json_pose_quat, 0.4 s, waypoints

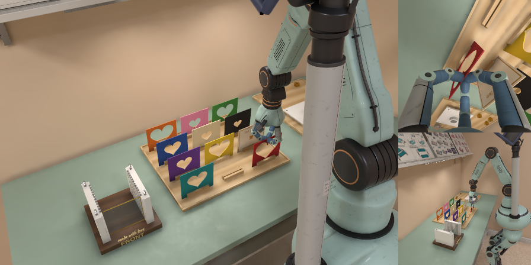R 347 -44 106, 0 0 -100, 100 0 0, 0, tips 0 -10 132, 5 4 132, -6 4 132. Base. Camera -340 584 876, 69 -37 -62, -49 -87 -4
{"arm": {"position": [0.347, -0.044, 0.106], "rotation": [0.001, 0.707, 0.707, 0.001], "gripper": 0.000, "thumb": [0.000, -0.010, 0.132], "index": [0.005, 0.004, 0.132], "middle": [-0.006, 0.004, 0.132]}, "base": [0.000, 0.000, 0.000]}

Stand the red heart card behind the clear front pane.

{"arm": {"position": [0.346, -0.038, 0.148], "rotation": [0.005, 0.704, 0.710, 0.000], "thumb": [0.000, -0.002, 0.127], "index": [-0.004, -0.003, 0.124], "middle": [0.003, -0.002, 0.124]}}
